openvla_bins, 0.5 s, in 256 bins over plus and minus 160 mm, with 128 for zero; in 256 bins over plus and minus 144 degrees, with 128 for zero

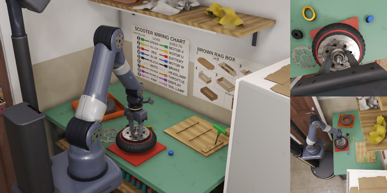R -43 164 1776, 2 89 46, 73 30 -61, 50. Base. Camera 1060, -1 -89 -45

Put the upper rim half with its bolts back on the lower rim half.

128 135 132 128 128 128 92 128 128 128
